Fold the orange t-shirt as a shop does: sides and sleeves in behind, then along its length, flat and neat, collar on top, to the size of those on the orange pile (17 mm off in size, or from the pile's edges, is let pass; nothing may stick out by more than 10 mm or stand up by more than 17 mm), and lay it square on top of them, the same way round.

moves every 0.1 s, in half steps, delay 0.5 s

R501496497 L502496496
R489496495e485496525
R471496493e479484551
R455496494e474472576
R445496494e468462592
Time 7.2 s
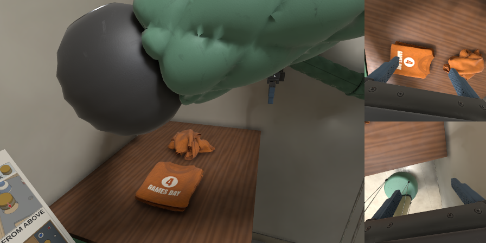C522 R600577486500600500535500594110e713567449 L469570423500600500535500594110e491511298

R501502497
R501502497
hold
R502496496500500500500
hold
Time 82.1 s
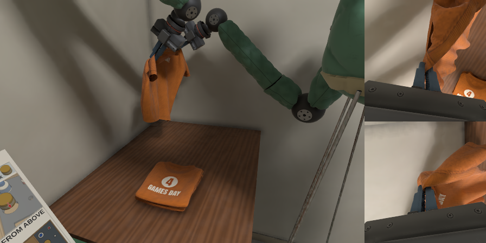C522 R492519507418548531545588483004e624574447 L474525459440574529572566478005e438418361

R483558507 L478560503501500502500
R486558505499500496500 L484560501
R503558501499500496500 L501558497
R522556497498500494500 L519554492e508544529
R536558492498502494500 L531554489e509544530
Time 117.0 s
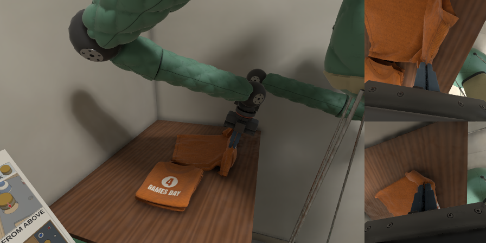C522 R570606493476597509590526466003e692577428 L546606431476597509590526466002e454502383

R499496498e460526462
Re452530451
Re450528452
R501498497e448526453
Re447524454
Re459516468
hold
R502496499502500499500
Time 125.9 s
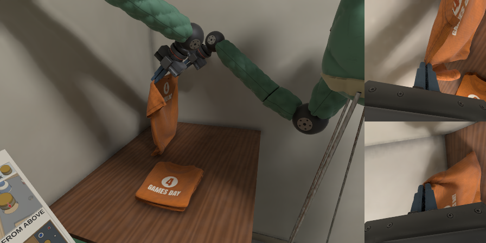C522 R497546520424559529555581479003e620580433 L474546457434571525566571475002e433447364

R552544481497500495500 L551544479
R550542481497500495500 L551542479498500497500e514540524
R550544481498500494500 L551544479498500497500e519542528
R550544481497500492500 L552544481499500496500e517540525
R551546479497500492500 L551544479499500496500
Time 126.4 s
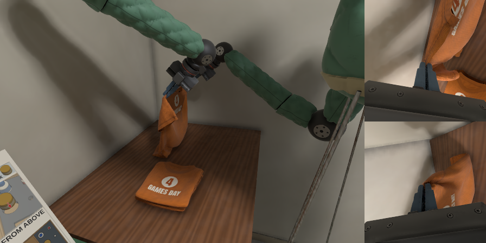C522 R509561516428563528559577478003e631584426 L486561453436573524568568474002e436457371

R550542481498500494500 L550542481498500497500
R550542481498500494500 L550542481498500497500
R549542479497500492500 L550542478499500496500
R547540480497500492500 L549540479499500496500
R548540482498500494500 L547540480498500497500e522542519
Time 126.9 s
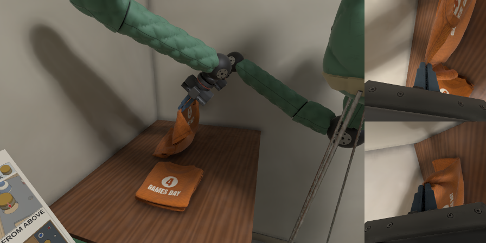C522 R522573511431568526563573476003e645587418 L499572448439575524571566473002e441468377

R548538482498500494500 L547538480497500495500e522536519
R547534480497500492500 L547534480498500494500e523536516
R549534479497500492500 L547534480
R545530481498500494500 L544530482499500496500
R542528481498500494500 L544530479
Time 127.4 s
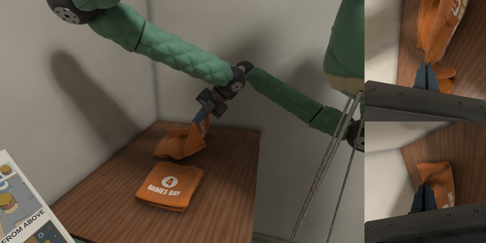C522 R536586505436573524568568474003e657589411 L513586443442578522573562472002e446481382

R541526482498500494500 L540526480498500497500
R538524484498500494500 L538524481498500497500e520528511
R536524485498500494500 L536522485499500496500e520524511
R533522485497500495500 L535522483499500496500e517526508
R529518485498500497500 L529518485e517524508
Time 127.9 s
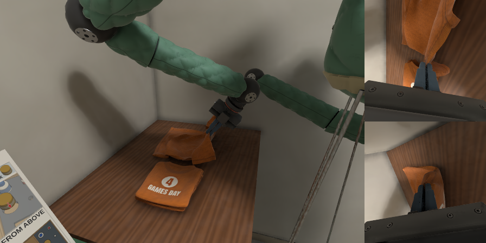C522 R549596501440577523572564473003e669588404 L526596438445581521576559471002e452492387

R518510490 L518510490
hold
hold
hold
hold
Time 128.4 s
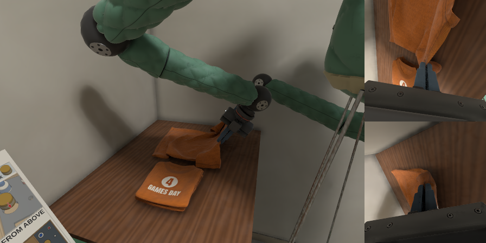C522 R559603497444580521575560471003e677587400 L536603434447583520577556471002e458500390

R501496497
R498496494 L498498497
hold
hold
hold
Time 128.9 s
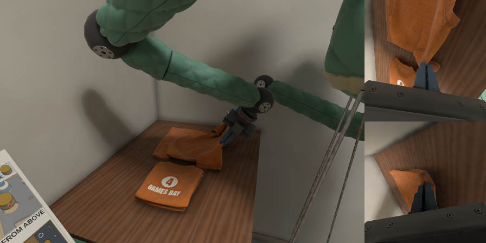C522 R561604497444581521575559471003e679587398 L537604434448583520577556471002e459502390

hold
hold
R501496497
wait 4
R509504496501500497500 L510506493499500498500
R520512494499500496500 L520514491
R528518491 L526520489499500498500
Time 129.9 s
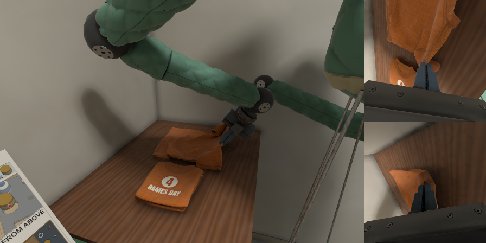C522 R560604496444581521575559471003e679587398 L537604434448583520577556471002e459502390

R532522490499500496500 L529522490501500497500
R534524489499500496500 L534524489499500496500
R535524488498500494500 L535526488
R536526490498500494500 L534528486499500496500e526528509
R536528490498500494500 L534532486e526528509
R534530489 L534530489498500497500e526530506
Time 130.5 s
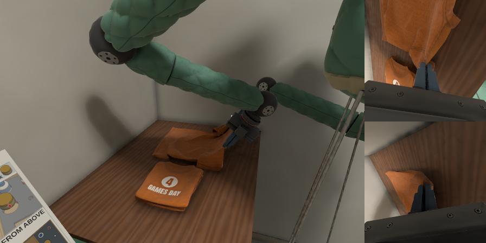C522 R565608495446582520576558471003e682586397 L541607432449584519578555470002e461505391

R531530489499500496500 L533530487e524530503
R533530487 L531530489501500497500e523528501
R529524490499500496500 L529526490501500497500e521524503
R526522492499500496500 L526522489
R522518493498500497500 L520518491499500498500
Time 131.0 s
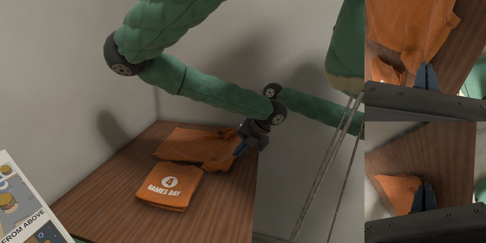C522 R575615493450585519579553470003e689585393 L551616430451585519580552470002e468513393

R513510494 L513510494
hold
hold
hold
hold
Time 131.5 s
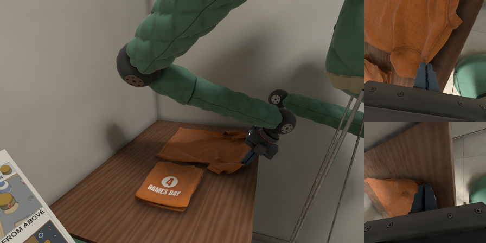C522 R583623490453586518581550470003e695583389 L559624427453586518581551469002e474521394

hold
hold
R502502499 L501502497
R503506498500500500510 L502506496500500500510
R502504496500500500509 L502504496
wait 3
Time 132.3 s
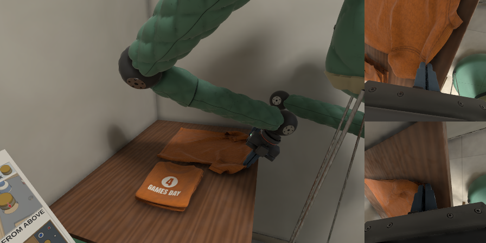C522 R584624490453587517581550469003e696582389 L560625427453587518581550469002e475523394

hold
hold
hold
hold
hold
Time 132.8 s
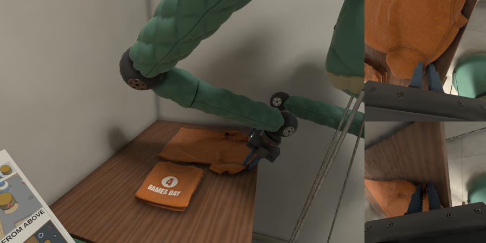C522 R584626490453587517581550469012e696582388 L560626427453587518581550469012e476523393

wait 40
R499498498502500499512 L499498498502500499512
hold
R501496497 L501498497
R501496497
hold
hold
hold
hold
hold
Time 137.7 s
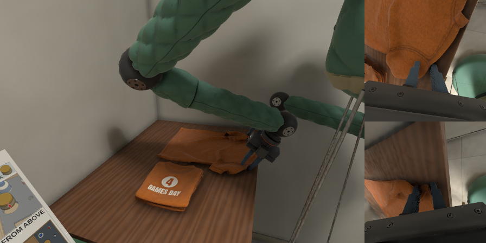C522 R584626490454587518581550470024e696582388 L560626427454587518581550469024e476523393

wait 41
R501494497500500500504 L501496497500500500504
R510484493 L508484494
R518472490500500500508 L519472492500500500505
R522466490 L522466490e507492514
R519464489500500500506 L521464488499500498505e503488512
R504462492498500494500 L502460489496500491500
R485460493497500488506 L482456488493498483506
R474460494495500486500 L470454489493498478500
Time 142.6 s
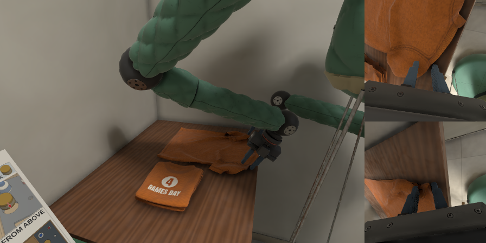C522 R585624489454587518581550470032e697582388 L561624427454587518581550469033e476523393

R472460495495500486505 L469452490493500478505
R475458495494500485500 L474452491493500478500e441458463
R475460495495500486506 L476454490493500478506e444458461
R464462500495500489500e452510557 L466456492493500483500e442456455
R448466506496500491505 L456460492494500485505e443456449
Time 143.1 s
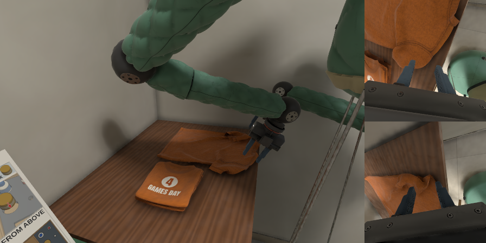C522 R587615488457589516583546469044e699581390 L563615425459590515584543468044e471519392

R441466509496500491500 L448460492495500486500e443454445
R437466507496500491506 L446460491495500486506e444452444
R437468507497500492500 L448462492495500486500
R444468507497500492500 L453464491495500486500
R466478504 L474476494
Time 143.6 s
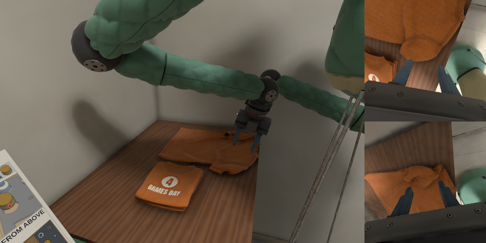C522 R579605487469594512588533467055e689584401 L555602423478597508591524466055e455508381

L495490496
hold
hold
hold
hold
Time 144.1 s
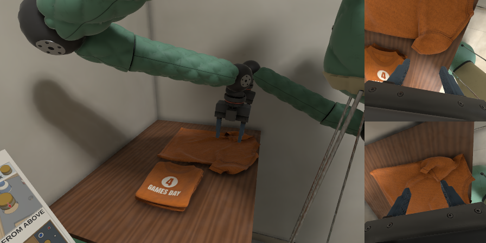C522 R561596491478597509591524466066e671586415 L540592421492600504593509465066e440496365

L497500499
R499498498
hold
R501498497
hold
